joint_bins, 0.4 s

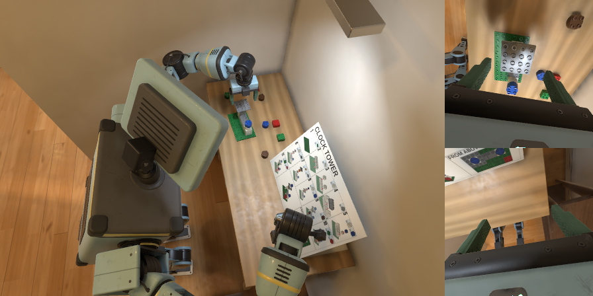R joints 136 43 -87 101 -75 101 -120, 499 -210 204, 0 0 -100, 0 -100 0, 110. L joints 115 70 -71 101 -89 104 -56, 486 429 138, 2 0 -100, 100 6 2, 94. Torso joints 377. Base. Camera 315 -363 1116, 4 49 -87, 99 -13 -3

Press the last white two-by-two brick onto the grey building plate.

128 128 128 128 128 128 128 255 133 104 121 111 121 121 78 217 128 128 128 128
